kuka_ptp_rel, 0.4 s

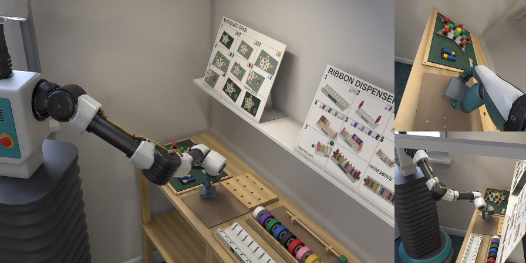R joints -14 59 78 85 -38 -38, 347 -564 50, 0 -1 -100, 97 23 0, 47, tips 15 15 124, 24 78 125, 7 78 125, -10 42 56, -22 41 51. Torso joints 447. Base. Camera -1136 -769 1160, 86 15 -49, 17 -98 1

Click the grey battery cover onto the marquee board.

PTP_REL {A1 15.65, A2 -9.83, A3 -0.95, A4 -9.00, A5 -18.20, A6 -9.94}
GRIP(32.7)
